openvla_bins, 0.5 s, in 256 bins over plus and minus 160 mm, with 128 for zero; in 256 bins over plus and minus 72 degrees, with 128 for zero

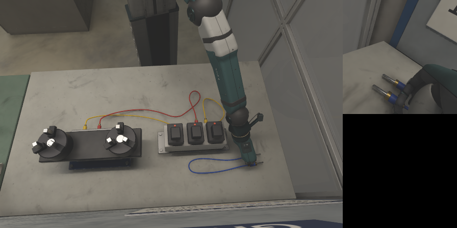R 317 174 838, 26 34 90, 17 90 -39, 0, tips 17 38 110, 21 43 100, 6 43 67. Base. Camera 844, -1 -39 -92

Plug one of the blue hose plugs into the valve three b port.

127 128 135 128 128 128 34 126 106 133 125 149 132 128 128 129 128 128 128
